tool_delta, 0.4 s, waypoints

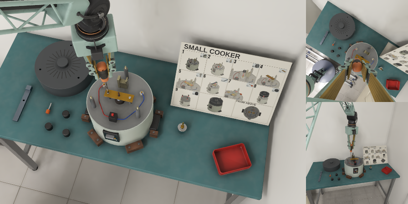R -163 1024 612, -1 100 3, 98 0 18, 32. Base. Camera 2141, 0 90 44, 100 0 0

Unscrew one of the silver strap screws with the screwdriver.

R502502503502499425469 B500500500
